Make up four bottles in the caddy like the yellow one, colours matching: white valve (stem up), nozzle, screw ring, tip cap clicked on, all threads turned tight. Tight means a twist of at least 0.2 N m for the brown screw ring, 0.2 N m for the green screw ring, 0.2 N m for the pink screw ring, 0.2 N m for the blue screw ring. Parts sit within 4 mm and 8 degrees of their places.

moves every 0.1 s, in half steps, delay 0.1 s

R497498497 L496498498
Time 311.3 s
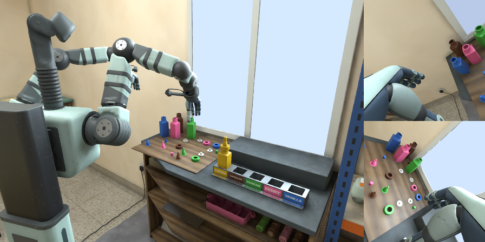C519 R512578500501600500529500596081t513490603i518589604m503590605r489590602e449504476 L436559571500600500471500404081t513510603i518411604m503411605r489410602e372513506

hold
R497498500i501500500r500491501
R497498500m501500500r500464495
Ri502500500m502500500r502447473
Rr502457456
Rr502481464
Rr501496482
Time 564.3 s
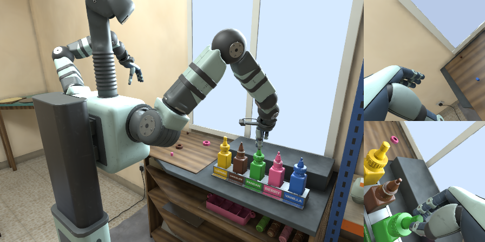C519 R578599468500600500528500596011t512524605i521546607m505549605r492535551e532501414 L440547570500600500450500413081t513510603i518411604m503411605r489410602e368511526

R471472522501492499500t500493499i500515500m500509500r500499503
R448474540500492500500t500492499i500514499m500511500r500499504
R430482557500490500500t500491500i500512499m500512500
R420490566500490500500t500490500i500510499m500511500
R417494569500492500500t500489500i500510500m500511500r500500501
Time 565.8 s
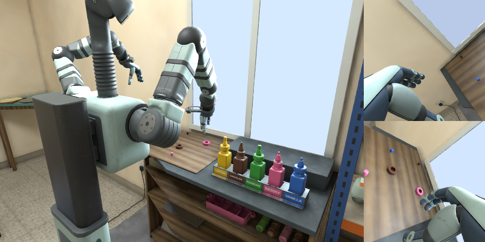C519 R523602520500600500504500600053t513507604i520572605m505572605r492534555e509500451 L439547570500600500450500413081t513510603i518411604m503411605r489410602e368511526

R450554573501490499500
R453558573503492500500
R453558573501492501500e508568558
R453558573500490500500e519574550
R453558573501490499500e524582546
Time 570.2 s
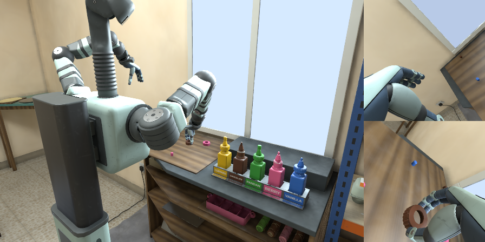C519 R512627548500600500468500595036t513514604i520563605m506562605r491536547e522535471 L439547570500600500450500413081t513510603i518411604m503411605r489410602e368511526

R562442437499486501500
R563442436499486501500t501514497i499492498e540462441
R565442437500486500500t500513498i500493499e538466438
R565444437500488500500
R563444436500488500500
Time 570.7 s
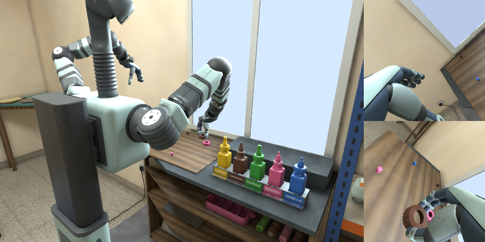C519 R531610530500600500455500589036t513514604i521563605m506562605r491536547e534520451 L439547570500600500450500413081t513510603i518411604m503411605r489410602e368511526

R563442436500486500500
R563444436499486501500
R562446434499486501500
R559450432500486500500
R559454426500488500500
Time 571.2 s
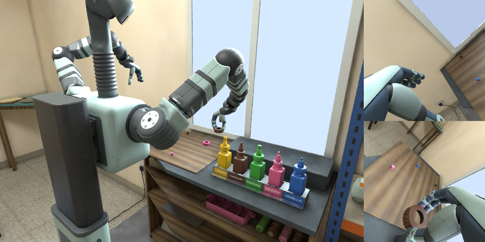C519 R548596513500600500444500583036t512514604i521563605m506562605r491536547e538514435 L439547570500600500450500413081t513510603i518411604m503411605r489410602e368511526

R554462417500488500500
R549472411499486499500t502513498
R542486407499486499500
R536498407500488500500t502515498i498492499
R526510419499488501500t502513498i498493499
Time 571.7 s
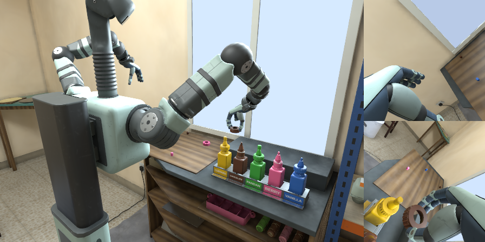C519 R561590489500600500435500576036t513514604i520563605m506562605r491536547e540510420 L439547570500600500450500413081t513510603i518411604m503411605r489410602e368511526

R518520437499486501500
R510524464500486500500t501513498
R503526486500488500500m499494499
R500518497499492499500t500513498
hold
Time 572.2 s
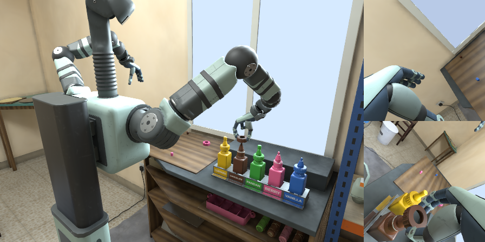C519 R564596480500600500427500568036t514514605i520563605m505562605r491536547e542513419 L440547570500600500450500413081t513510603i518411604m503411605r489410602e368511526

R497498497500500500500
R497498497
hold
R497508500
R496520501
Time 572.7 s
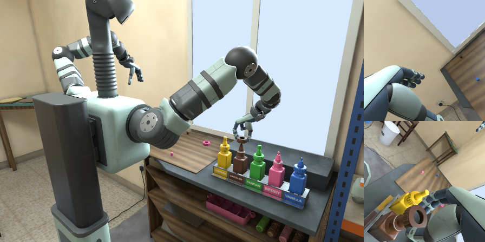C519 R564597480500600500427500568036t514514605i520563605m505562606r491536547e542513419 L439547570500600500450500413081t513510603i518411604m503411605r489410602e368511526

R496530501
R497534500
R499534499t499513498i500493499
R499530499
R499524499
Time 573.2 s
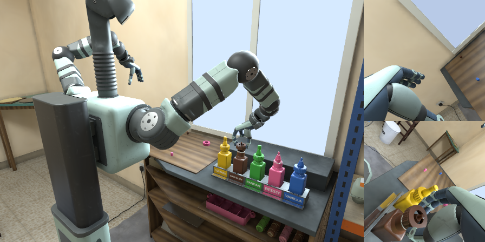C519 R563606481500600500427500568035t512514605i520563605m505562606r491536547e545517422 L440547570500600500450500413081t513510603i518411604m503411605r489410602e368511526

R499518499
R497510497
hold
Rt501515497i499492498m501494498
Rt502516497i499491498m501493498
R499502499500504500500t502518496m501492497
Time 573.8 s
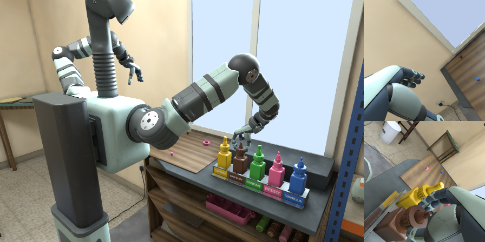C519 R563608481500600500427500568035t512514604i520563605m505562605r491536547e545518423 L439547570500600500450500413081t513510603i518411604m503411605r489410602e368511526

R500502497500528500500m500492498e502496476
R500500497500558500500m500493498
R499502496500586500500
R500502494500606500500
R500502494499614501500
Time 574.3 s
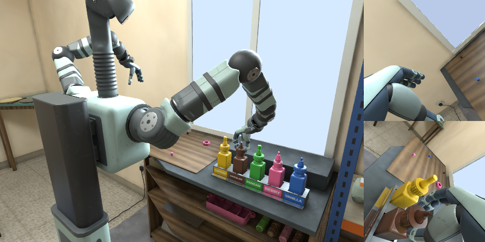C519 R564608480500600500467500594035t511515604i521562605m505562605r491536547e543512412 L440547570500600500450500413081t513510603i518411604m503411605r489410602e368511526

R500502494499616501500
R499502496500614500500t504518496i498491498
R499502496499612499500e465468551
R499502496499606499500
R497502497500600500500
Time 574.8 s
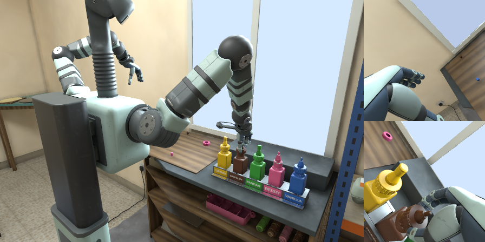C519 R564608479500600499565500576035t513515604i520563605m505562605r491536547e534504419 L439547570500600500450500413081t513510603i518411604m503411605r489410602e368511526

R496500498500598500500
R496500498499602499500
R499500499499606499500
R499502499500612500500
R497502497500616500500
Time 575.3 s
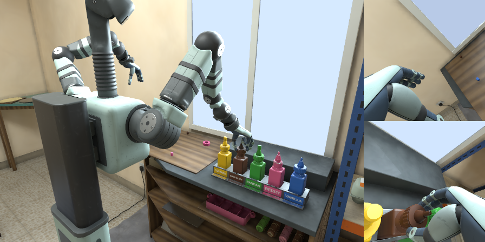C519 R563608479501600500600499494035t513515604i520563605m505562605r491536547e520504448 L439547570500600500450500413081t513510603i518411604m503411605r489410602e368511526

R497502497499618501500e499554569
R496502498499616501500
R496502498500616500500
R497502497500616500500
R499502499500616500500e501576554
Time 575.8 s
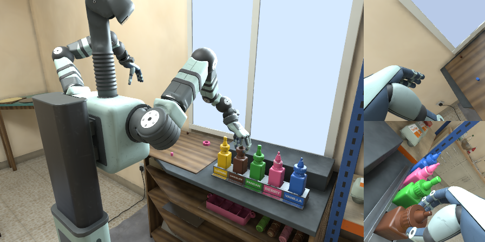C519 R563608479501600499541499409035t513515604i520563605m505562605r491536547e521520463 L439547570500600500450500413081t513510603i518411604m503411605r489410602e368511526

R497502500500614500500
R499500501501614501500e510576534
R500500500501614501500e526564511
R501502499500614503500e547536481
R500502497500606503500e564512454
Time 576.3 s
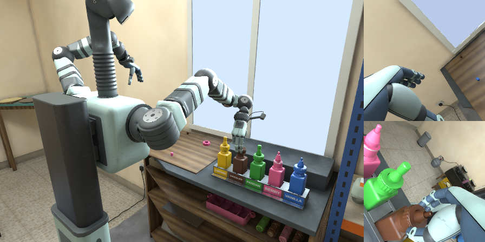C519 R562609479501600499439500421035t513515604i520563605m505562605r491536547e527535467 L439547570500600500450500413081t513510603i518411604m503411605r489410602e368511526

R500500494500590500500e563502444
R500500497500564500500e549500452
R499500499501532501500
hold
R497500497500500500500t502513498i498492499m500495499
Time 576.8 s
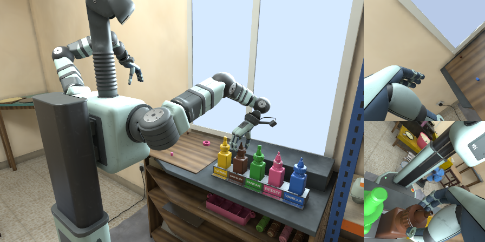C519 R563609479500600499405500469035t513515604i520563605m505562605r491536547e537535458 L440547570500600500450500413081t513510603i518411604m503411605r489410602e368511526

Rt502512498
R497500497500500500500t501508499i499495499m500497499
R499500496500502500500t500502500i500499500m500499500
R499500496500504500500t499500500i501500500m500501500e505498493
Ri500501500e506498492
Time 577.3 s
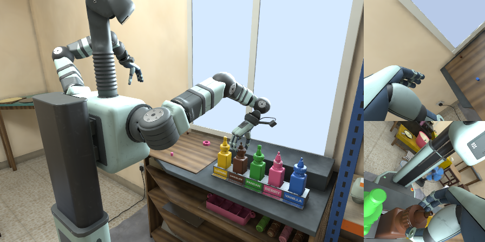C519 R562609479500600499405500470037t513513604i520563605m505562605r491536547e537535457 L439547570500600500450500413081t513510603i518411604m503411605r489410602e368511526

R497500497500492500500t500500499i500501500m500501500
R499500496500464500500t501500500i500502500m500501500
R497500494500434500500t501496500i500505500m500504500
R499500496501408499500t500494500i500506500m500509500r500499503
R499498496501392499500t499496500m500507500r501498505
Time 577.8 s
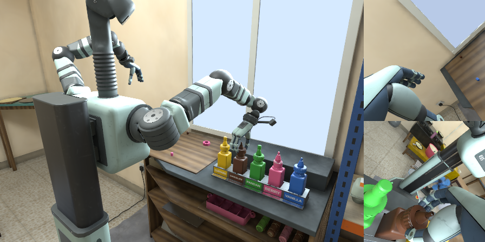C519 R563609479500600499420499440043t513511604i520568605m505566605r491536547e530531463 L440547570500600500450500413081t513510603i518411604m503411605r489410602e368511526

R499496496500386500500m500503500r501498506
R502498496500386500500r500499505
R502500496500386500500r500500504
R502498496500384500500
R503498497501386499500
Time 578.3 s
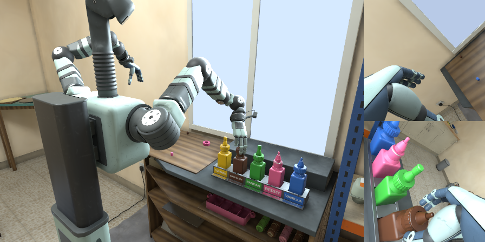C519 R563609479500600499515499401051t513507604i520571605m505571605r492534555e511518468 L439547570500600500450500413081t513510603i518411604m503411605r489410602e368511526

R503500497503386500500e469446472
R503500497501386501500
R504500499500384500500e486454461
R503500500501384499500
R500498500501386499500
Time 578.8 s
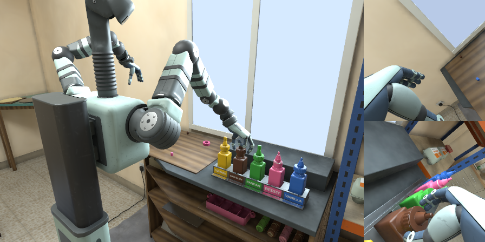C519 R563609479500600499594500467051t513507604i520571605m505571605r492534555e505504458 L439547570500600500450500413081t513510603i518411604m503411605r489410602e368511526

R501498499501390499500
R501498499503394500500
R501500499501400501500
R501500499500402500500
R503500500500400500500
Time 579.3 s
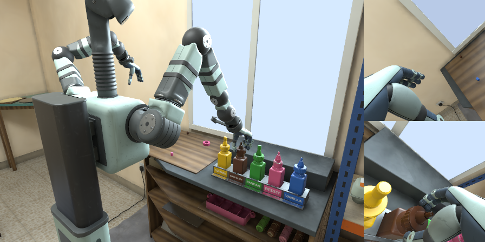C519 R563608480500600500585500552051t513507604i520571605m505571605r492534555e516499443 L439547570500600500450500413081t513510603i518411604m503411605r489410602e368511526

R500500500500398500500
R497500500501392499500
R497498500503386500500
R497498500503384500500
R497500500500384500500
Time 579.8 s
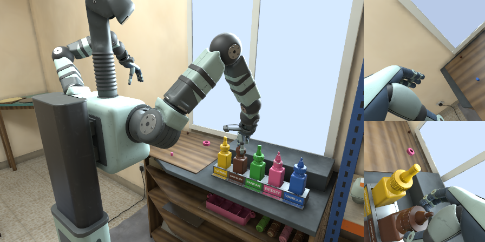C519 R563609480500600499506501600051t513507604i520571605m505571605r492534555e534505425 L439547570500600500450500413081t513510603i518411604m503411605r489410602e368511526

R496500498500394500500
R496500498500412500500
R496498496500442500500
R496498496500474500500
hold
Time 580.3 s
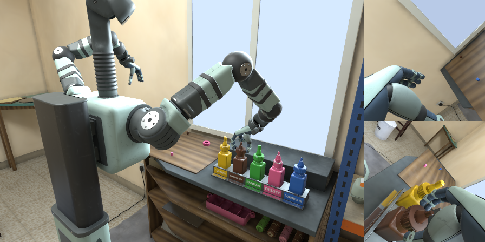C519 R563609480500600500427500568051t513507604i520571605m505571605r492534555e543517431 L440547570500600500450500413081t513510603i518411604m503411605r489410602e368511526

hold
hold
hold
hold
R497500500
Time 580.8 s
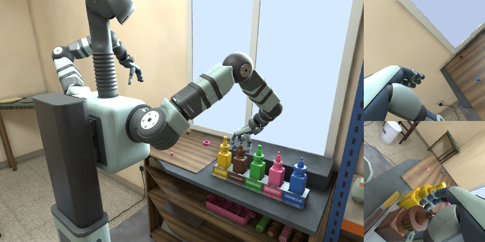C519 R563609480500600500426500568051t513507604i520571605m505571605r492534555e543517431 L440547570500600500450500413081t513510603i518411604m503411605r489410602e368511526

hold
R497498500
hold
hold
Rt500503500i500498500m500498500
R499500499t500506500i500495500m500495500
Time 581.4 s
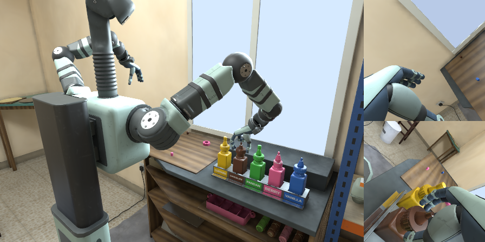C519 R562609481500600500427500568050t513508604i520570605m505570605r492534555e543517431 L440547570500600500450500413081t513510603i518411604m503411605r489410602e368511526

Ri500495500m500495500
Rt500505500i500495500m500495500
Rt500504500i500495500m500495500
Rt500504500i500495500m500495500
Rt500499500i499500500m500495500
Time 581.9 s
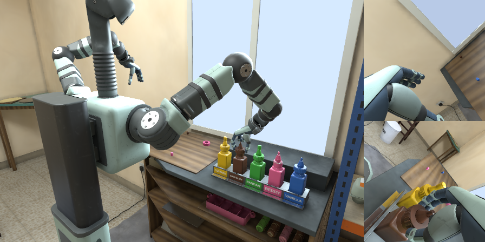C519 R563609481500600500427500568038t513513604i520564605m505563606r492534555e543518431 L440547570500600500450500413081t513510603i518411604m503411605r489410602e368511526

Rt500505500i499498500m500498499
Rt501514498i499495499m500495498r500500498
Rt502523495i499490498m500492497
R499498499500504500500t502522495i499490498m500491497r500500497
R499500499500528500500t502522495i499488498m500489497
R500500500500558500500r500500498
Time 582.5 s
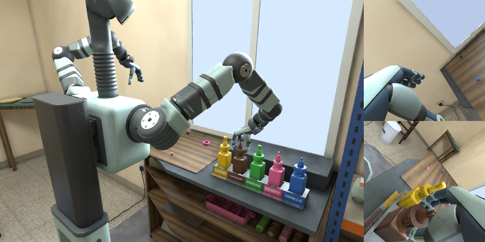C519 R563609481500600500429500571035t512515604i520563605m505562605r492534553e542516430 L440547570500600500450500413081t513510603i518411604m503411605r489410602e368511526

R500500497500586500500r500500498
R500500497500604500500r500500498
R500502497500614500500
R501502499499614499500r500500498
R501500499499610499500
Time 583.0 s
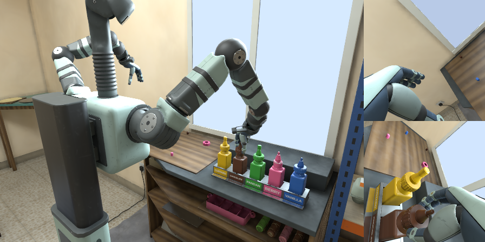C519 R563609480500600499510501600034t512515604i520562605m506562605r492534550e533504426 L439547570500600500450500413081t513510603i518411604m503411605r489410602e368511526

R501500499499606499500
R500502497500602500500t504523495r500501498
R499502499500598500500e448492567
R499500499500598500500e462504559
R500500500500602500500
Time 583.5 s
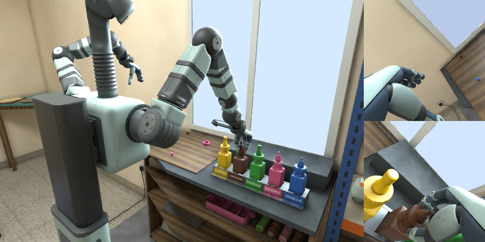C519 R563609480500600500586500551035t512515605i520562605m506562605r492535547e518499441 L439547570500600500450500413081t513510603i518411604m503411605r489410602e368511526

R500502500499606499500r500501500
R497500500499610499500
R497500500500614500500
R499502499500616500500
R499502496500618500500
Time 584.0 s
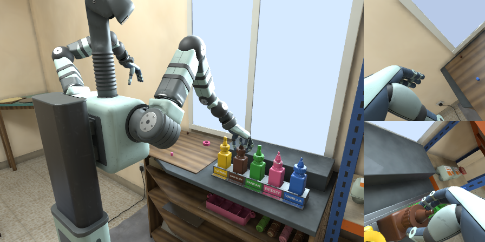C519 R563609480501600500594499465035t513515605i520562605m506562605r492536547e510506457 L439548570500600500450500413081t513510603i518411604m503411605r489410602e368511526

R497500497500616500500
R497500497501614501500
R497502497501614501500
R497500497501616501500
R496500498500614503500
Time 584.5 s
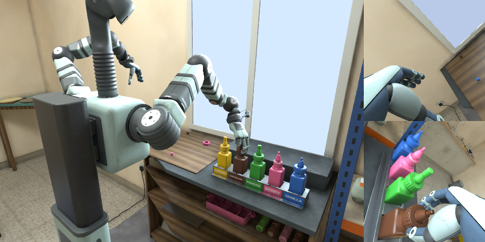C519 R563610479501600499502499400034t513515605i520562605m506562605r492536547e520526468 L439547570500600500450500413081t513510603i518411604m503411605r489410602e368511526

R496502498500614503500
R497500500500614500500e552552485
R499500499500608500500e561524460
R499500496501592501500e563510447
R499500496501566501500e550502451
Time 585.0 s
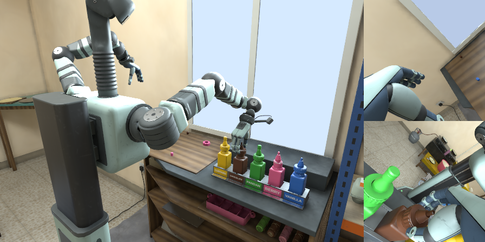C519 R562610479500600499415500448034t513515605i520562605m506561605r492536547e534536462 L439548570500600500450500413081t513510603i518411604m503411605r489410602e368511526

R499500499500534500500
hold
R496500498500502500500
hold
hold
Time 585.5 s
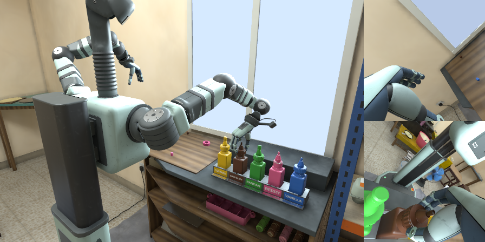C519 R562610479500600498405500469034t513515605i520562605m506561605r492536547e537536458 L439547570500600500450500413081t513510603i518411604m503411605r489410602e368511526

Rt502515497i499492498m499493498
R499500496500502500500t500504500i500498500m500498500e503498494
Rt500499500i500501500m500501500e506496492
R500498497500498500500
R497498497500474500500i500501500m500501500
